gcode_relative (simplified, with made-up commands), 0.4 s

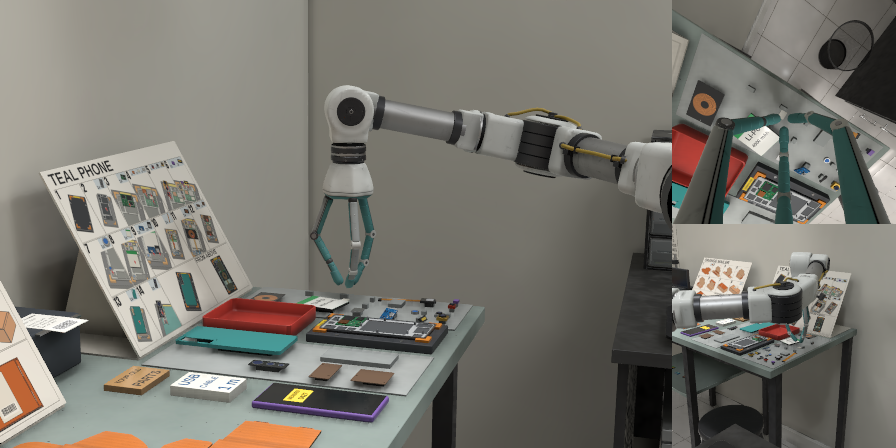R 664 -320 40, 1 0 -100, -100 -2 -1, 13, tips 0 -13 200, 11 7 200, -11 7 200. Base. Camera 153 1343 476, 30 -93 -19, -95 -30 0

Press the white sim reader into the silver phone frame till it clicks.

G91 G1 X-0.2 Y0.6 Z-13.9 A-0.1 B0.5 C-1.0 S13.1
